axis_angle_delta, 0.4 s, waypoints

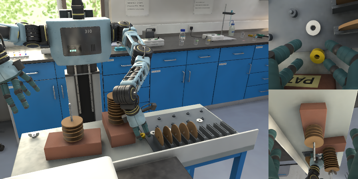R 522 -232 224, 7 37 -93, -99 17 0, 112, tips 19 -66 131, 19 66 131, -19 66 131, -19 -66 131. L 551 178 23, -19 39 -90, 96 -11 -25, 35, tips 18 26 131, 19 -26 131, -19 -26 131, -19 26 131. Base. Camera 1255 -88 534, -87 28 -39, 31 95 0

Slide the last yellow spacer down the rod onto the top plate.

right position: 0.0 0.0 0.0; rotation: -0.99 -0.10 -0.04 0.1; thumb: 0.0 0.0 0.0; index: 0.0 0.0 0.0; middle: 0.0 0.0 0.0; ring: 0.0 0.0 0.0
left position: -1.6 1.6 0.1; rotation: -0.13 0.76 0.63 0.1; gripper: 3.5; index: 0.0 0.0 0.0; middle: 0.0 0.0 0.0; ring: 0.0 0.0 0.0
base: 0.0 0.0 0.0
